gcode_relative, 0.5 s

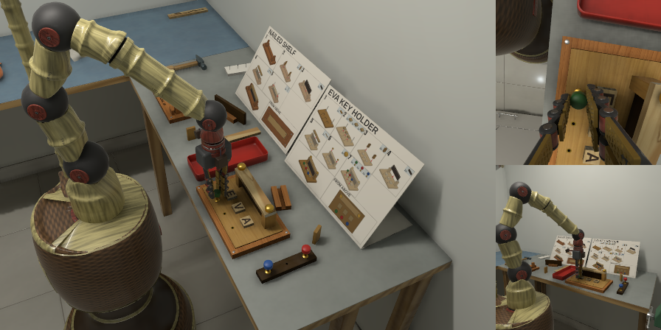R 364 -179 69, 0 0 -100, 98 20 0, 22. Base. Camera 44 -1112 1073, 30 67 -68, 91 -42 0

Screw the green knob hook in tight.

G91 G1 X0.0 Y0.0 Z0.0 A0.0 B0.0 C0.0 S37.6
